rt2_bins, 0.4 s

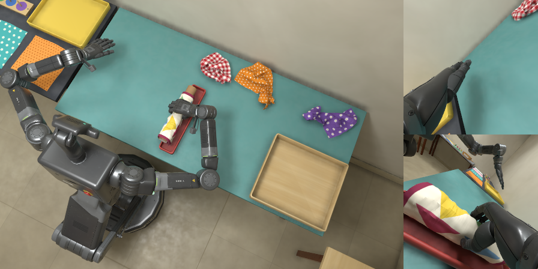R 459 -223 60, 0 27 -96, -1 96 27, 49, tips 16 12 124, 20 77 125, 4 76 126, -13 76 122, -28 72 109. L 540 237 132, 9 -1 -100, -98 17 -9, 29, tips 56 -104 75, 27 -143 97, 4 -153 102, -17 -145 97, -40 -123 85. Base. Camera -3 -558 1626, 26 11 -96, 42 -91 1

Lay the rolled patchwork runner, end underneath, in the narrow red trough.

0 129 124 126 120 128 128 163 128 128 128 128 128 128 128 128 128 128 128 128 128 128 128 128 128 128 128 128 128 177 128 128 128 128 128 128 128 128 128 128 128 128 128 128 128 128 128 128
